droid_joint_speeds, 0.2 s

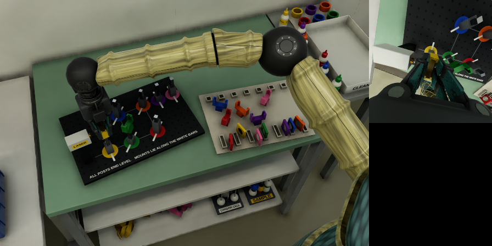R joints 117 -3 71 71 123 81 69, 754 271 947, 0 0 -100, -3 -100 0, 17. Torso joints 461. Camera 82 354 1849, 51 -27 -81, -49 -87 -1

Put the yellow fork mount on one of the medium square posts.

[0.01, 0.01, 0.00, 0.02, 0.00, 0.00, 0.00, 0.89, 0.000]
